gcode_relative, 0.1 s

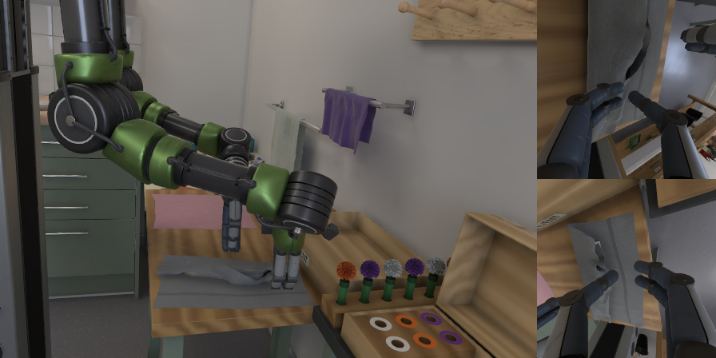R 420 -245 71, 4 32 -95, -10 -94 -32, 21, tips 0 -20 146, 12 19 147, -12 19 147. L 350 -124 74, -5 -46 -89, -10 -88 46, 6, tips 0 11 145, 12 -11 146, -12 -12 146. Camera 199 -919 455, 25 93 -28, 97 -23 10

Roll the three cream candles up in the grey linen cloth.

T1 G91 G1 X-2.1 Y-4.9 Z-0.9 A-1.0 B0.0 C0.8 S21.5
T2 G91 G1 X0.7 Y2.7 Z-0.9 A-3.1 B0.4 C-0.3 S2.8
T2 M100 (middle) 0.0 -1.0 -0.3
